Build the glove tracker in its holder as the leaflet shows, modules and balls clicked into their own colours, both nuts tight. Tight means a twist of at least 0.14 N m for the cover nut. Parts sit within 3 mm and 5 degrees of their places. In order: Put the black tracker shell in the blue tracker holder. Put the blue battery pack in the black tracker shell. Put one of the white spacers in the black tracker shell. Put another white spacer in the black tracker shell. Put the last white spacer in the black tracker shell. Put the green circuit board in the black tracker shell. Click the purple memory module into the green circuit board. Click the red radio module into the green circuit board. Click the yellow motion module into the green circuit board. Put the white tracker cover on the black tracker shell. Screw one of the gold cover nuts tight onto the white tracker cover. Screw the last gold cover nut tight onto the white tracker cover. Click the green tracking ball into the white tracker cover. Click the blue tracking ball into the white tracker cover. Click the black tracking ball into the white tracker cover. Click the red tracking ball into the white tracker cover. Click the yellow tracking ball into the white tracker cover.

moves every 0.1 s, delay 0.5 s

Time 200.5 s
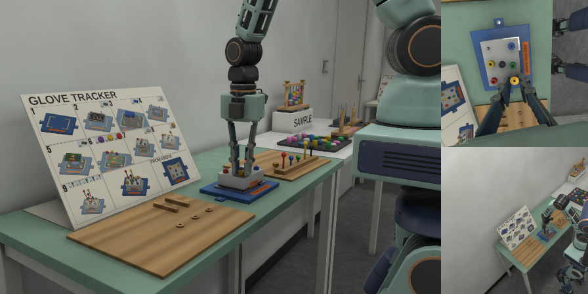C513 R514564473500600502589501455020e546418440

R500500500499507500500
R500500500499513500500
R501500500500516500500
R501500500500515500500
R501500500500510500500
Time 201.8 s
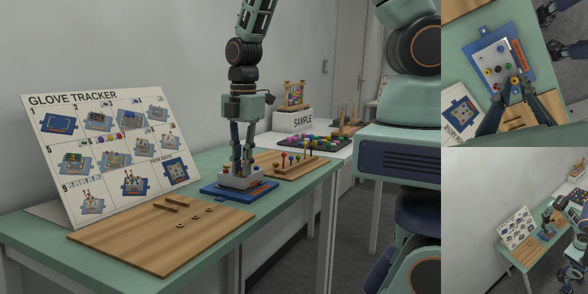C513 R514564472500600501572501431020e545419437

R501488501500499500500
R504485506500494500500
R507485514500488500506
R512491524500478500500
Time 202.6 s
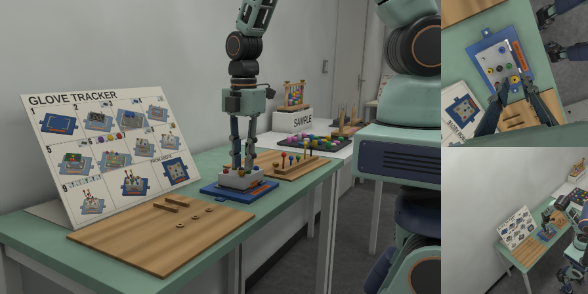C513 R515560474501600501575500434028e548417436

R522500543501461501500
R522500543501461501500
R522500542501461500500
R522500542500461500500
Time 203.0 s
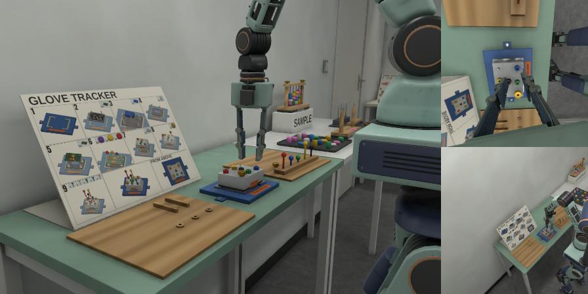C513 R521558487500600501595501470034e553415446

R522502542500461500500
R521508541501462500500
R519515536501467500500
R514524527501475500500
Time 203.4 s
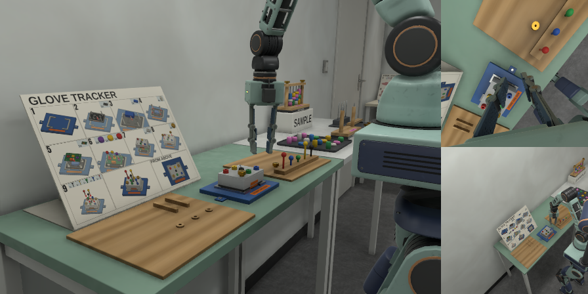C513 R531558506498600501596501527034e560417460

R509530518501483500500
R504524509501491500500
R501514503
R500506500
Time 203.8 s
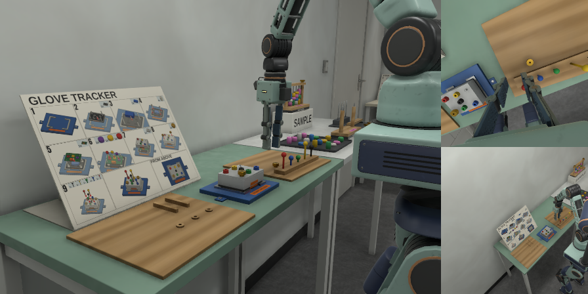C513 R540559524498600500565501576034e567421474

hold
hold
R500500500
hold
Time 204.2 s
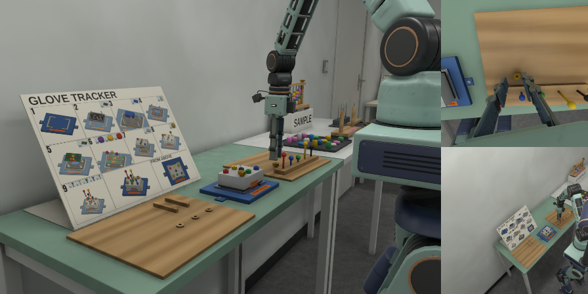C513 R544570533498600500542501591034e569429485

hold
R500501501
R501502502
R501504503
R501506503500499500500
R500507502
R500506501
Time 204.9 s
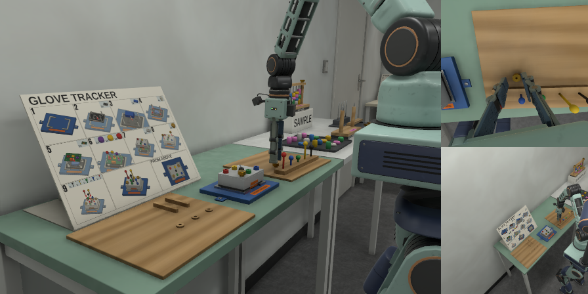C513 R544572533498600501542500591034e568430486

R500504500
hold
hold
R500500500500500499475
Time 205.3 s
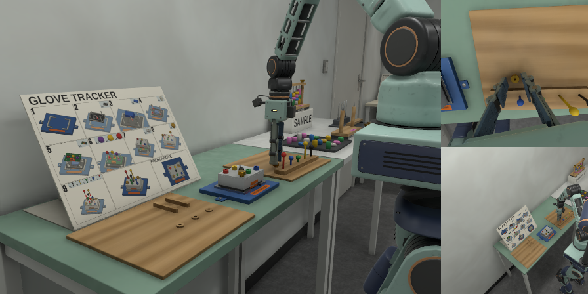C513 R545573534498600500541500591034e568431487

hold
hold
R500501499
hold
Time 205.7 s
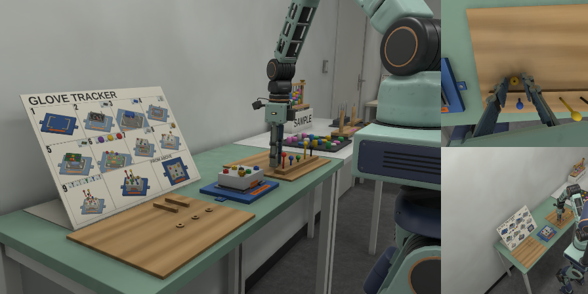C513 R545575534498600501541500591034e568432488

hold
R500501500
hold
hold
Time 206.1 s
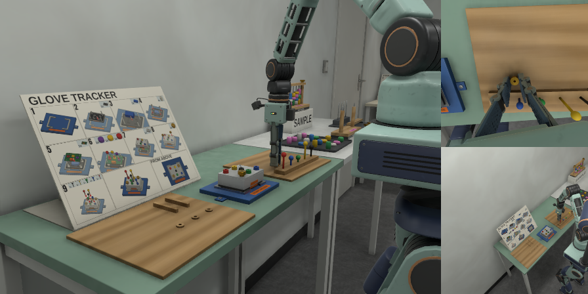C513 R545575534499600501541500591020e567432488

R500496500
R500489499500499500500
R498476497500494501500
R496465495500488500500
R493464491500478500500
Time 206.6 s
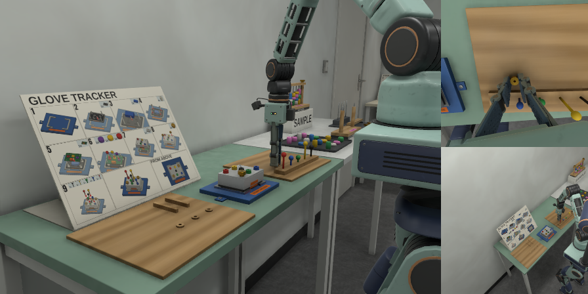C513 R545575534499600501541500591019e567432488

R489473486499470500500
R487484483499461500500
R485494481500454500500
R483499479500450500500
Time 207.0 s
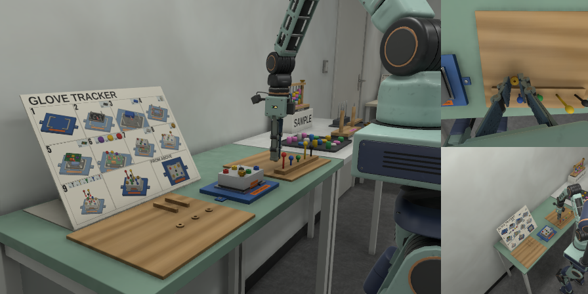C513 R544568533498600501535500594019e569429485

R482500478500450500500
R482500478500450500500
R483500478500449500500
R483500478499450501500
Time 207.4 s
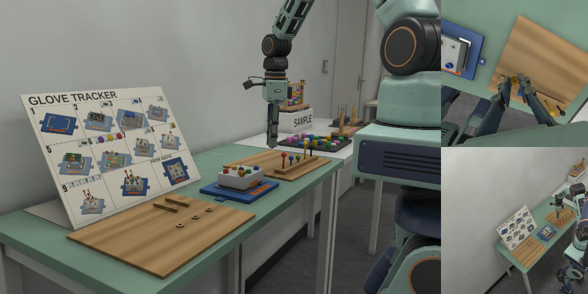C513 R539558526498600500485500599019e574422479

R483500478499449501500
R482500478500448500500
R482500478500449500500
R482501478500449500500
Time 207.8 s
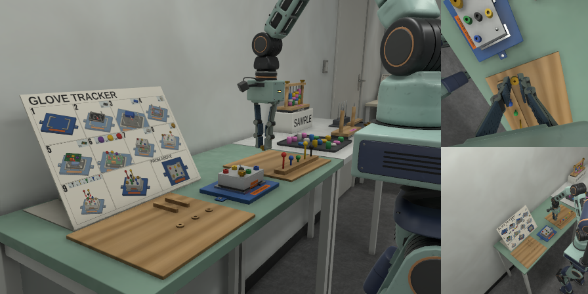C513 R532558517499600500421500562019e575421478

R483500479499451500500
R484500480499454501500
R486500483500460501500
R490502487500470500500
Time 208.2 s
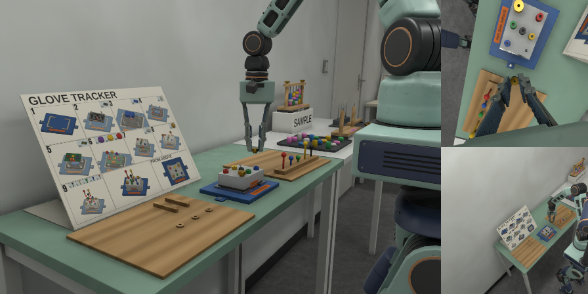C513 R524558507500600499401500488019e576422479

R492504490500478500500
R495507495500487500500
R498508498500494500500
R499506499
